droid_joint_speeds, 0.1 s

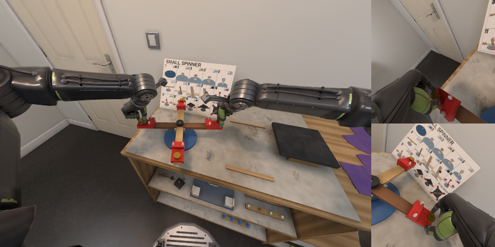R joints 105 39 -102 109 65 -72 76, 523 -126 135, -1 -1 -100, 100 1 -1, 20, tips 15 23 125, 15 71 126, 7 45 68, -10 41 59, -22 40 53. L joints 114 35 -115 103 75 -96 123, 514 230 135, 0 0 -100, -50 -86 0, 9, tips 16 -30 124, 15 -65 126, 6 -44 74, -10 -40 65, -21 -39 59. Torso joints 377. Base. Head 3 44. Camera 106 4 510, 72 4 -69, 5 -100 0

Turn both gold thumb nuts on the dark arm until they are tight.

[-0.05, 0.31, 0.00, -0.23, 0.85, 0.95, -2.20, 0.80, 0.000, 0.000, 0.000, 0.000, 0.000, 0.000, 0.000, -0.005, 0.010, 0.000, -0.006, 0.024, 0.004, -0.004, 0.018, -0.09, 0.59, 0.19, 0.46, -0.55, 0.70, -1.40, 1.00, 0.006, -0.015, -0.008, 0.004, 0.017, -0.008, 0.000, 0.000, 0.000, 0.000, 0.000, 0.000, 0.000, 0.000, 0.000, 0.001, 0.000, 0.000, 0.00, 0.00, 0.00]
